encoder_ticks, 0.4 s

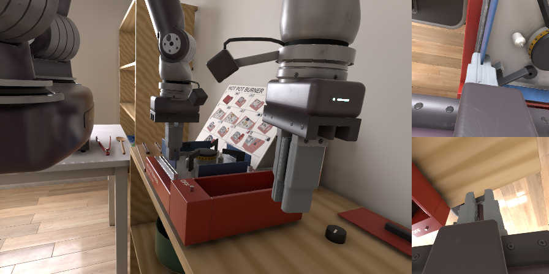R joints 23 19 15 121 0 24 -8, 349 -314 150, 0 0 -100, -26 -97 0, 14. L joints -38 10 44 103 0 23 128, 309 -6 107, 0 0 -100, 100 0 0, 2. Torso joints 721. Base. Camera 158 -492 262, 41 88 -22, 91 -41 7
2312,2268,2218,3429,2045,2325,1959,14,1616,2162,2549,3216,2049,2315,3501,2,721,0,0,2048

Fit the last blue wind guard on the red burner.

2312,2268,2218,3428,2045,2325,1959,14,1615,2169,2551,3212,2049,2310,3505,0,721,0,0,2048
